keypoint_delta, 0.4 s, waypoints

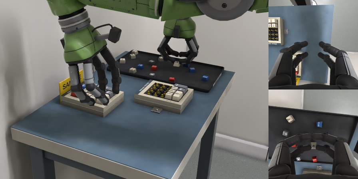R 147 417 1052, 5 99 14, 95 0 -32, 0, tips 18 -10 127, 18 5 126, -18 14 131, -18 -13 131. L -59 350 685, 32 95 -4, -42 10 -90, 30, tips 18 23 146, 18 -23 147, -18 -23 147, -18 23 147. Base. Camera 452, 1 44 90, 100 -2 0

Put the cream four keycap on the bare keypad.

R470470409480500490480500514t500500500i500500500m500492495r500508495 L499500500502500504499501496t500500500i500500500m500500500r500500500 B500500500
